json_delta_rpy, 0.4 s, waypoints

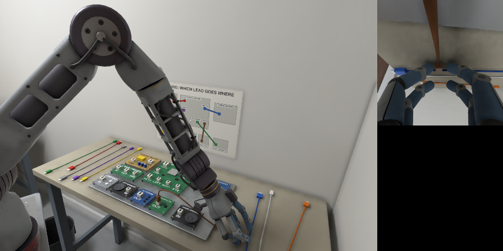R 850 -312 27, 34 -55 -77, 85 53 0, 22, tips 19 -19 146, 18 19 147, -18 19 147, -18 -19 147. Base. Camera 435 -581 531, 57 74 -35, 80 -60 3

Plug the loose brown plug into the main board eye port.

{"arm": {"position": {"x": 1.3, "y": -2.1, "z": -2.4}, "thumb": {"thumb_x": 0.0, "thumb_y": 0.5, "thumb_z": -0.1}, "index": {"index_x": 0.0, "index_y": 0.1, "index_z": 0.0}, "middle": {"middle_x": 0.0, "middle_y": 0.4, "middle_z": 0.1}, "ring": {"ring_x": 0.0, "ring_y": -0.3, "ring_z": 0.0}}}
